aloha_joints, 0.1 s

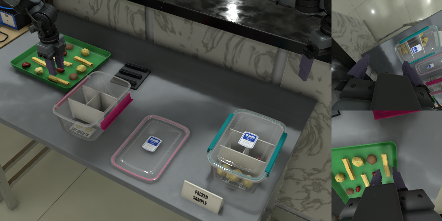R joints -29 38 -78 87 28 -41 17, -113 -196 869, 0 1 -100, 68 -73 0, 33. L joints 10 5 27 90 1 -101 -28, 446 457 1100, 0 0 -100, 0 -100 0, 94. Torso joints 755. Base. Camera 1132 -232 1778, -68 25 -69, 34 94 1
[0.173, 0.093, 0.465, 1.563, 0.023, -1.760, -0.496, 1.00, -0.501, 0.664, -1.363, 1.522, 0.497, -0.713, 0.305, 0.35, 0.755, 0.000, 0.000, 0.000]

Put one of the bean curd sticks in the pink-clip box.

[0.173, 0.093, 0.465, 1.563, 0.023, -1.760, -0.496, 1.00, -0.494, 0.634, -1.354, 1.458, 0.472, -0.682, 0.323, 0.32, 0.755, 0.000, 0.000, 0.000]
